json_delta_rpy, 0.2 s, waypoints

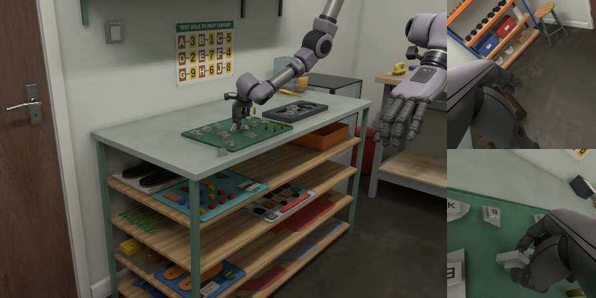R 379 -448 883, 0 0 -100, -41 -91 0, 5, tips 14 33 124, 22 63 125, 5 44 68, -11 40 60, -27 38 55. L 593 425 1133, 0 0 -100, -100 0 0, 96, tips 15 12 123, 26 -105 124, 5 -106 125, -16 -106 122, -40 -102 103. Base. Camera 1327 884 1389, -52 -78 -35, -84 55 1

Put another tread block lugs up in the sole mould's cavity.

{"right": {"position": {"x": 0.0, "y": 0.0, "z": 5.0}, "grip": 0.00, "thumb": {"thumb_x": 2.8, "thumb_y": 13.0, "thumb_z": -4.1}, "index": {"index_x": -1.0, "index_y": -14.0, "index_z": -5.1}, "middle": {"middle_x": 0.0, "middle_y": 0.0, "middle_z": -2.1}, "ring": {"ring_x": 0.0, "ring_y": 1.0, "ring_z": -2.1}, "little": {"little_x": 0.0, "little_y": 1.0, "little_z": -1.4}}, "left": {"position": {"x": -0.1, "y": -0.1, "z": 0.0}}}
